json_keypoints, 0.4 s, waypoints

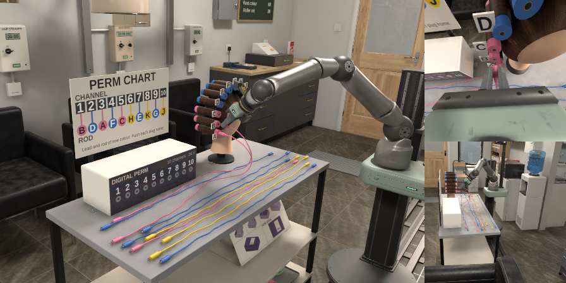R 573 -508 1008, 0 -71 -71, -100 1 0, 12. Base. Camera 1755 364 1429, -74 -59 -32, -63 77 4
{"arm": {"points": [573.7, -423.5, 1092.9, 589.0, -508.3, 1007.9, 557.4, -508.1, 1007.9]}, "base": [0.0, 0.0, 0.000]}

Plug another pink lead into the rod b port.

{"arm": {"points": [573.2, -441.5, 1093.4, 582.8, -526.4, 1008.6, 562.8, -526.3, 1008.5]}}
